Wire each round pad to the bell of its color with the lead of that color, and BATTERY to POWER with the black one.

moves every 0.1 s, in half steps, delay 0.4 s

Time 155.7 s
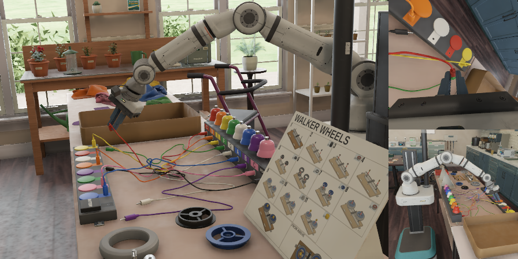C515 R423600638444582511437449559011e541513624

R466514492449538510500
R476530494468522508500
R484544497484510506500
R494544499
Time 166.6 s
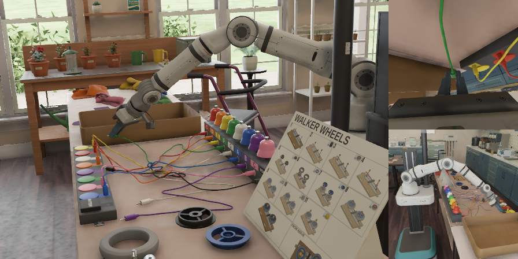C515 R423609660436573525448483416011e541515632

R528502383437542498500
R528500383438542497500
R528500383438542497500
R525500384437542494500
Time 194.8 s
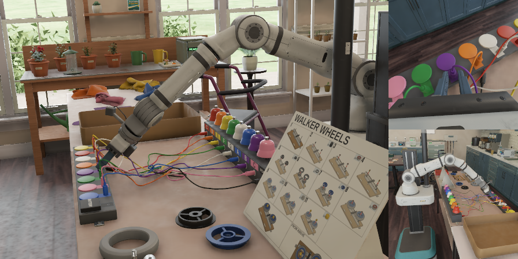C515 R424617587432572510514500599021e539520597

R545444498538466493500
R538456504555452489500
R523474508565442487500
R509486515568438484500
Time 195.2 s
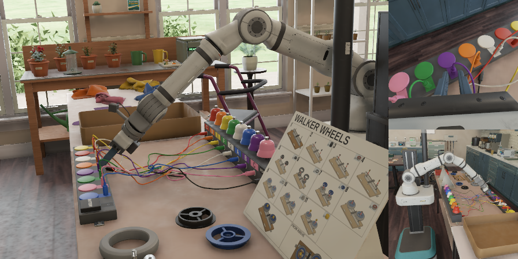C515 R429611586432572511509494599021e544511597

R500496520569438482500
R497498523569438482500
R497498523570438481500
R497496523570438481500
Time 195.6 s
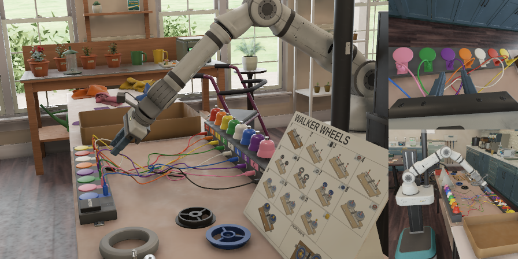C515 R436603587432572514472457586034e548504597

R497498523569438478500
R497498523567438477500
R497498523568438475500
R497496523568438475500
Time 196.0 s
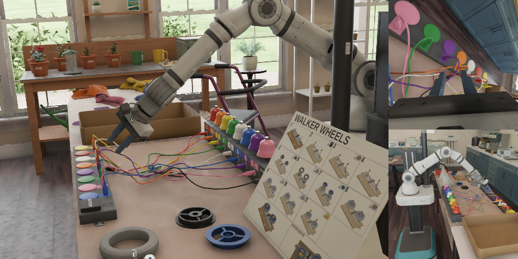C515 R435602592434572520435432534034e547505598

R497496521567438473500
R497496521565438472500
R496498518560444474500
R497498516554450476500
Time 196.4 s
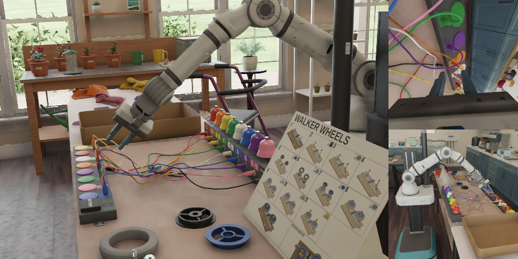C515 R434602597436572526424444468034e547506599

R498498510540464483500
R499498506525478489500
R501498503511488494500
R499500502
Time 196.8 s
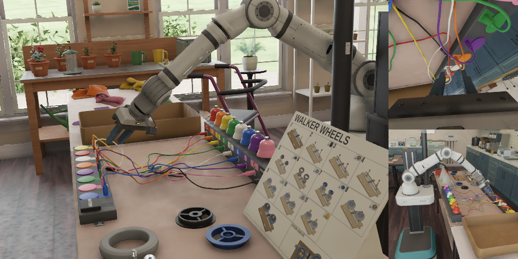C515 R434602601437572531442483420034e546507599

hold
R500500500
R502500501500502500480
R499504506
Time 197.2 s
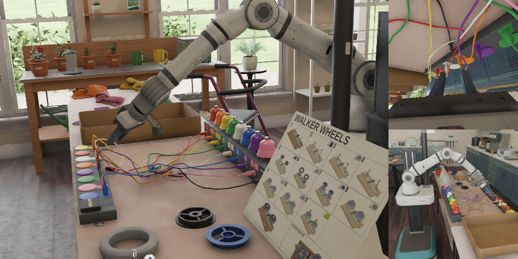C515 R434601602438571533454501411034e546507599

R497514512500502500500
R495526517499504502500
R494538519499504502500
R492548518500504500500
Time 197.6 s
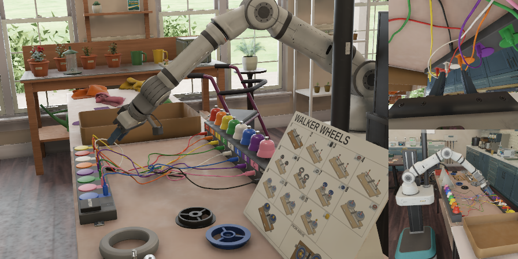C515 R434601602438571533454501411034e546507599

R491554516
R488554512500504500500
R490548509
R491538505500502500500
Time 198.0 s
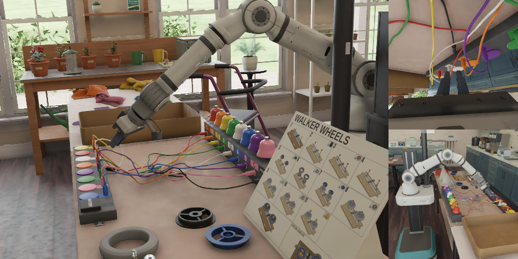C515 R432608606438571535452501412014e542512600

R493528501500500500503
R491516491500500500500
R488510482
R491514485
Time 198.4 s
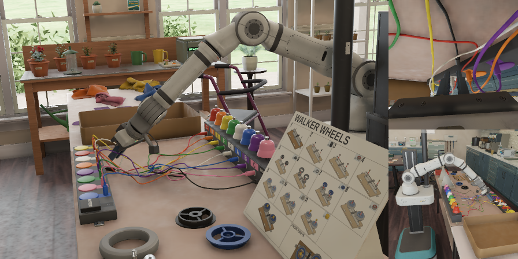C515 R430619608439571536450501414014e538520600

R495520496
R498518499
hold
hold
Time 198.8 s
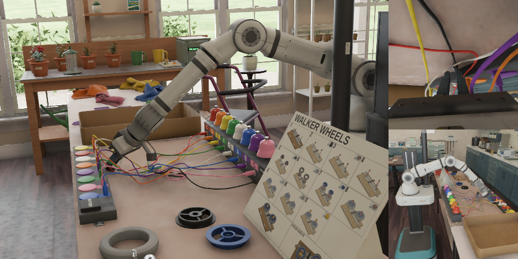C515 R428622606440571536449501414013e537525599

hold
hold
hold
hold
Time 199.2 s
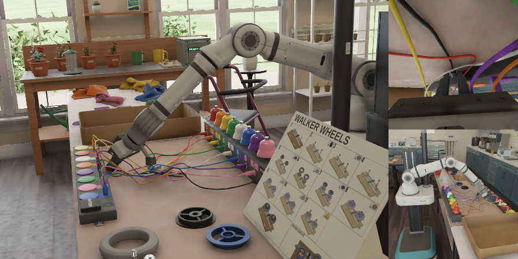C515 R428625606440571536449501414016e536526599

R499502497
R499504497
hold
R499504497
R499502497500500500484
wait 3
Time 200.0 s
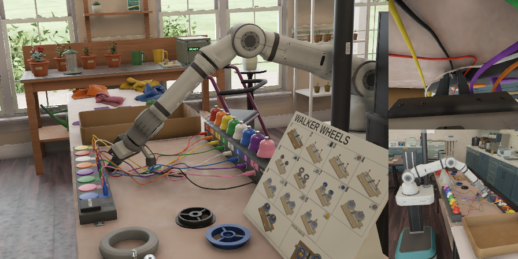C515 R428625606440571536449501414016e536526599

hold
hold
hold
hold
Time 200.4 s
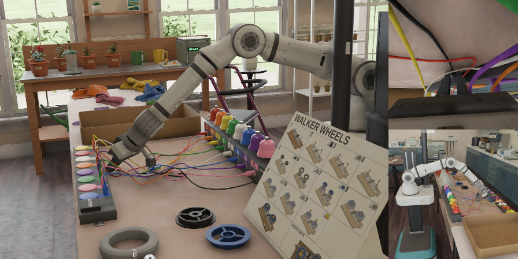C515 R428626606440571536449501414011e536527599

R499502502
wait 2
R502490501
R502472501500498500500
R504442500500492500500
R505418498500480500500
R505404493499460502500
R505404483498440505500
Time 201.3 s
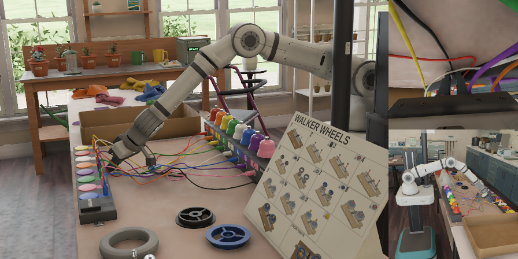C515 R428623606439571536450501414011e537524599

R508420466497424507500
R515444447497412507500
R518470434494406504500
R522490426495402502500
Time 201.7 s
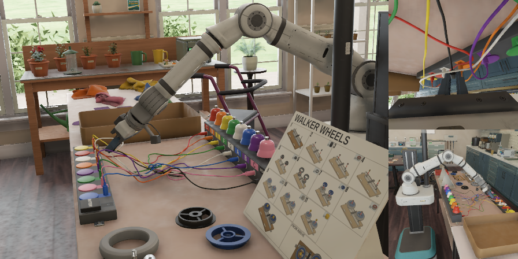C515 R429605604431570518475500403011e544508605

R524500421495400502500
R528502423497398503500
R530502428501404503500
R530502432503418503500
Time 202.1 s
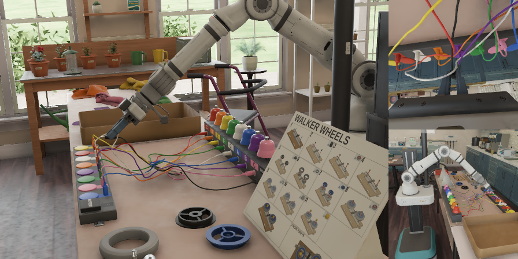C515 R433596591433567468540496409011e547502613

R528502432503442503500
R526500426501464503500
R525498415499480502500
R524500410
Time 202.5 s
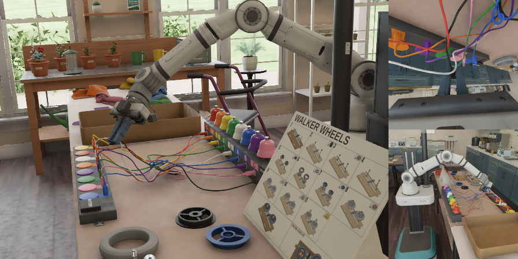C515 R439596576467566432589497454011e540513616

R518502440500498500500
R507500479
hold
hold
